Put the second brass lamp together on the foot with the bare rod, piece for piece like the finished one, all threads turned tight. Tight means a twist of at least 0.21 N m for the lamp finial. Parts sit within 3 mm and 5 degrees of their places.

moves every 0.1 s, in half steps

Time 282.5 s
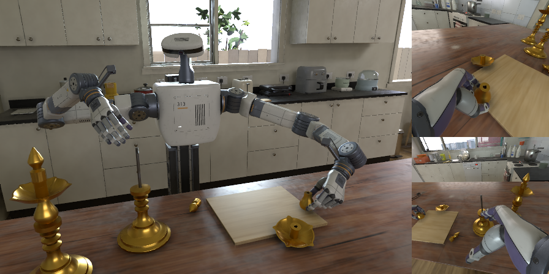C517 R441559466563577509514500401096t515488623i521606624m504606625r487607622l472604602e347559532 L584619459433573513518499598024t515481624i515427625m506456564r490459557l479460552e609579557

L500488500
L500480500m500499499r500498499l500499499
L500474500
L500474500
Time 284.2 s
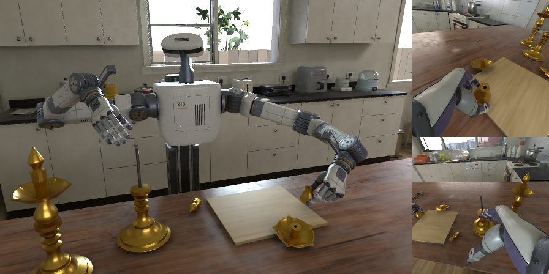C517 R441559466563577509514500401096t515488623i521606624m504606625r487607622l472604602e347559532 L584614459433573513518499598025t514481624i515427625m506455562r490457556l478458551e610577557

L500480500
L498462500
L494446499500498500500
L468432491500496500500e507470503
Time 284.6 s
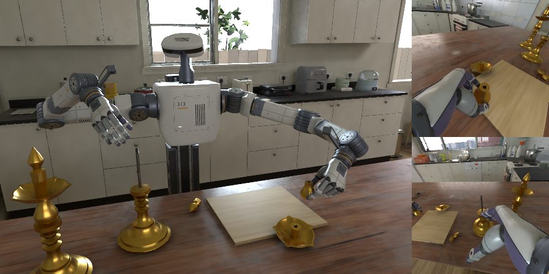C517 R441559466563577509514500401096t515488623i521606624m504606625r487607622l472604602e347559532 L583608459433573513517499598025t514481624i515427625m506455562r490457556l478458551e611574558

L438428484500494500500e505464495
L411432479500494500500
L401438477500494500500
L396440475500494500500
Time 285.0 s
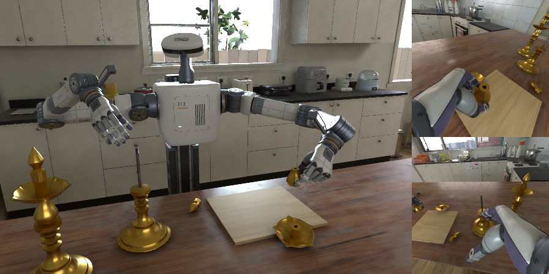C517 R441559466563577509514500401096t515488623i521606624m504606625r487607622l472604602e347559532 L568595455433573510514499599025t514481624i515427625m506455562r490457556l478458551e611569556

L398442475500494500500
L396442475498494500500e484466464
L396442475498494500500
L396440475500494500500
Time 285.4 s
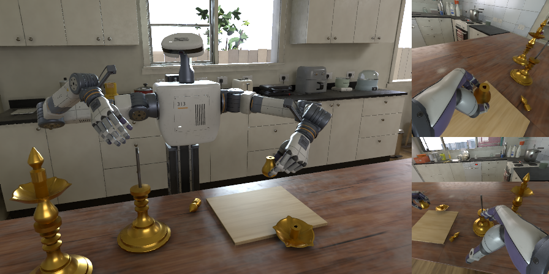C517 R441559466563577509514500401096t515488623i521606624m504606625r487607622l472604602e347559532 L547584450433574507510499600025t514481624i515427625m506455562r490457556l478458550e608562548

L398442475500494500500
L398442475500494500500
L396442475500494500500e459452450
L396442475500494500500
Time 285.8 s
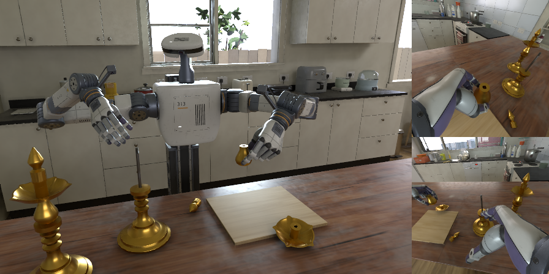C517 R441560466563577509514500401096t515488623i521606624m504606625r487607622l472604602e347559532 L527573445432573505506499600025t514481624i515427625m506455562r490457556l478458550e600555538

L398442475500494500500t504470491
L398440475498494500500
L398442475498494500500
L396442475500492500500e429446453
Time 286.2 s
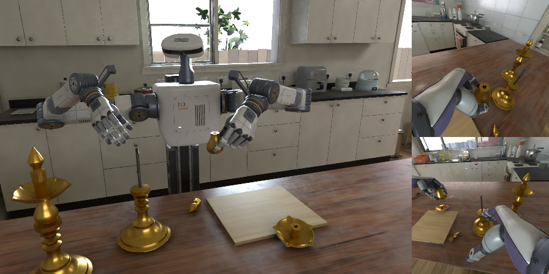C517 R441559466563577509514500401096t515488623i521606624m504606625r487607622l472604602e347559532 L506561439432574502502499600025t515481624i515427625m506455562r490457556l478458551e589546528

L399442477500492500500e423442456
L397440477e418448459
L399444477500494500500e412456462
L394452474500494500500e405460468
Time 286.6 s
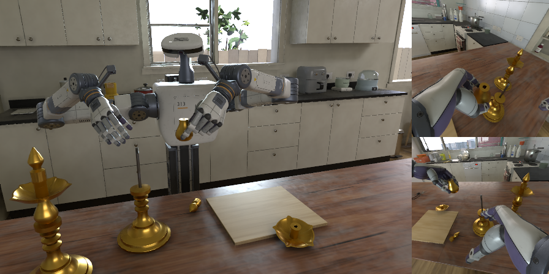C517 R441559466563577509514500401096t515488623i521606624m504606625r487607622l472604602e347559532 L486550434432574499498499600025t515481624i515427625m506455562r490457556l478458550e573536519

L392466472498492500500
L394494476498494500500
L403514478500494500500
L424524481500494500500
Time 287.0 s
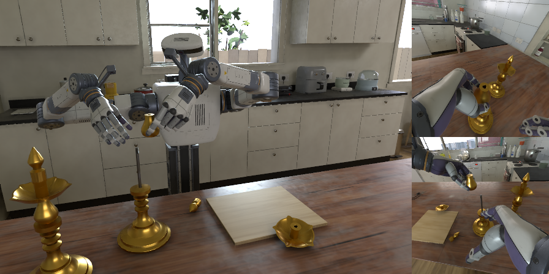C517 R441559466563577509514500401096t515488623i521606624m504606625r487607622l472604602e347559532 L465548429433574497494499600025t515481624i515427625m506455562r490457556l478458550e553532513

L447520487
L475510494
L492502499
hold
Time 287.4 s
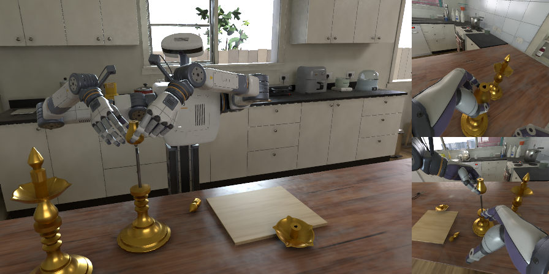C517 R441559466563577509514500401096t515488623i521606624m504606625r487607622l472604602e347559532 L458551427433574495492499600025t515481624i515427625m506455562r490457556l478458550e546533512

hold
hold
L502502500
L502506502498500500500e506498501
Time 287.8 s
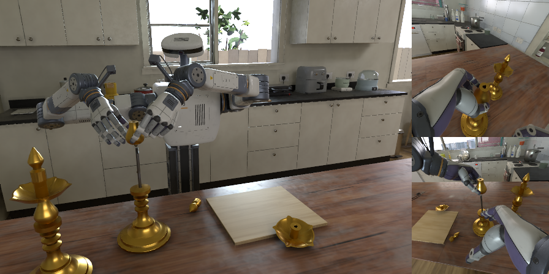C517 R441559466563577509514500401096t515488623i521606624m504606625r487607622l472604602e347559532 L458551427432574495492499600025t515481624i515427625m506455562r490457556l478458550e546534512

L502510502e506498501
L503510504498500498500e506498501
L502508502e504500501
L500506502
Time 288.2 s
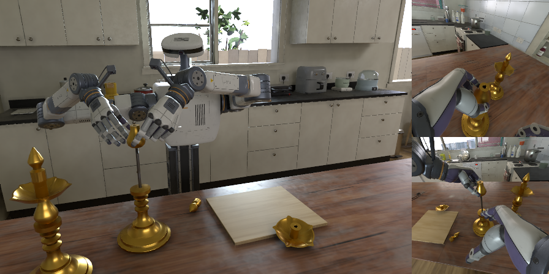C517 R441559466563577509514500401096t515488623i521606624m504606625r487607622l472604602e347559532 L458554427433574494492500600025t515481624i515427625m506455562r490457556l478458550e548533512

L500506500
L500506500
L502508500
L500508502
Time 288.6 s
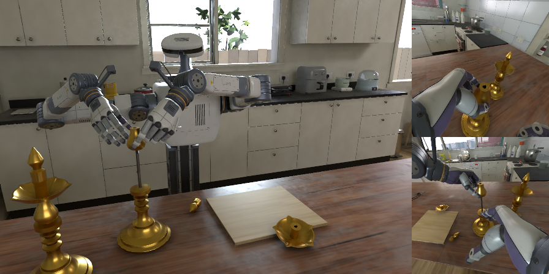C517 R441559466563577509514500401096t515488623i521606624m504606625r487607622l472604602e347559532 L458555427433574494492500600025t515481624i515427625m506455562r490457556l478458550e548534512

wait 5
L502498500
L502496500
hold
hold
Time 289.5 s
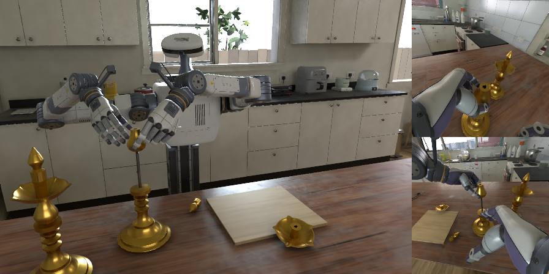C517 R441559466563577509514500401096t515488623i521606624m504606625r487607622l472604602e347559532 L458556427433574494492500600025t515481624i515427625m506455562r490457556l478458550e548534512

L500498502
hold
L502502502
L502516502
L500534502
L500552502t502470491
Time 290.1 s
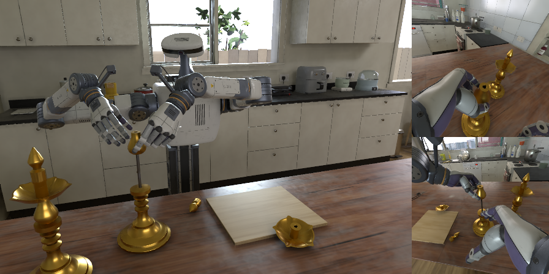C517 R441559466563577509514500401096t515488623i521606624m504606625r487607622l472604602e347559532 L458559427433574494492501600025t515481624i515427625m506455562r490457556l478458550e549536511

L500566502
L500576500e509532494
L500582502e507532495
L500570502e507538495
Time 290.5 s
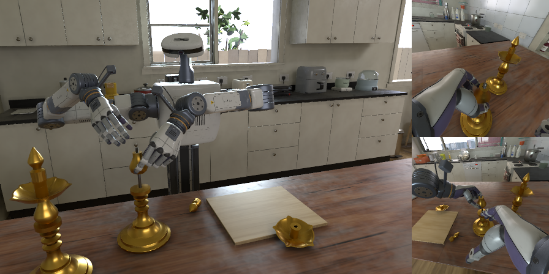C517 R441559466563577509514500401096t515488623i521606624m504606625r487607622l472604602e347559532 L458571427433574494492500600025t515481624i515427625m506455562r490457556l478458550e551542510

L500552502e507546495
L500536502e503534495
L500524502t501477495i503523494
Lt500492499i501508499
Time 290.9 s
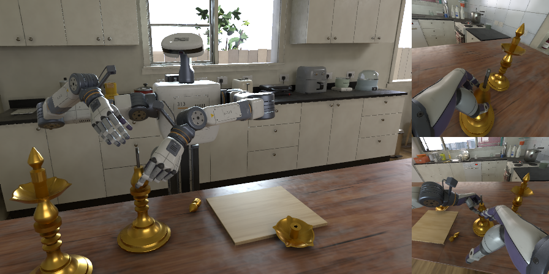C517 R441560466563577509514500401096t515488623i521606624m504606625r487607622l472604602e347559532 L458582427433574494492500600025t515481624i514427625m506455562r490457556l478458550e552549510

Lt500501500i500499500
Lt500503500i500497500
Lt500505500i500496500
Lt500513500i500488500m500501505r500502504l500501504
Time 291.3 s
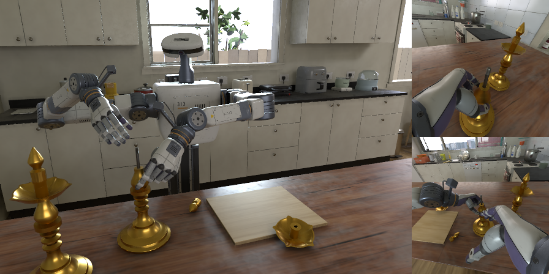C517 R441559466563577509514500401096t515488623i521606624m504606625r487607622l472604602e347559532 L458583428433574494492500600030t515484624i514423625m506455562r490457556l478458550e552549510

Lt500509500i501489500m500502507r500501504l500501503
Li501495500m500501508r500502507l501502506
Lm500500506r500500504l500500503
L512490500t500499500m500500505r500500503l500500503
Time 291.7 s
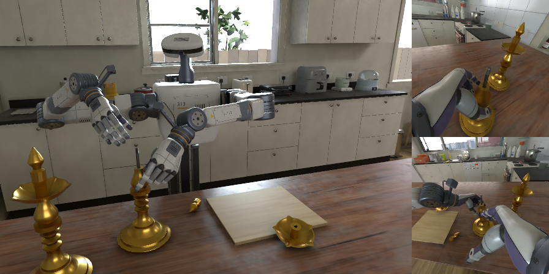C517 R441559466563577509514500401096t515488623i521606624m504606625r487607622l472604602e347559532 L458583428433574494492500600043t515493624i515414626m506456571r490459563l478460556e552549510

L531474501r500500502l500500502
L558456504500498500500t500489500i500511500r500501503l501501503
L580450506502496500500t500494500i500507500r500501502l501501502
L600464505504490497500t500498500i500503500e569474525
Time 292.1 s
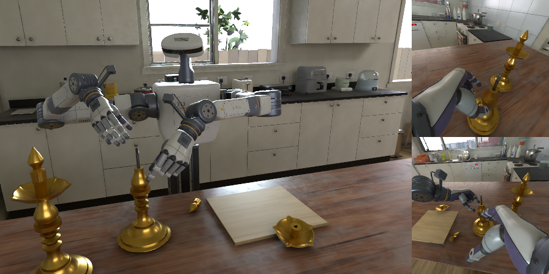C517 R441559466563577509514500401096t515488623i521606624m504606625r487607622l472604602e347559532 L468576428433574493490500600031t515486625i515422626m506457574r490460565l479461559e560546512

L608498502507482495500t500498500i500503500r500500501e568476529
L611526499511474492500e562486528
L611536497513472492500t500496500e555494527
L611538497513472492500t500496499i500505499
